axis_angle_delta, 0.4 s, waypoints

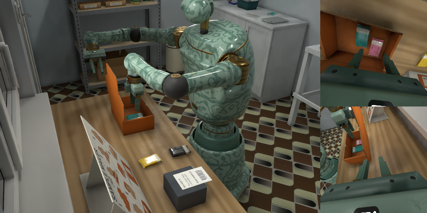R 595 -254 189, 5 81 -58, 100 -5 3, 30. L 492 19 113, 4 0 -100, 1 100 0, 58. Base. Camera 858 1191 827, -33 -79 -51, -92 39 -1

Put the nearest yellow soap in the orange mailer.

right position: 0.0 0.0 0.0; rotation: -0.93 0.34 -0.15 0.1
left position: 0.6 15.7 0.1; rotation: 0.03 -0.91 0.42 10.4; gripper: 6.1
base: 0.0 0.0 0.0
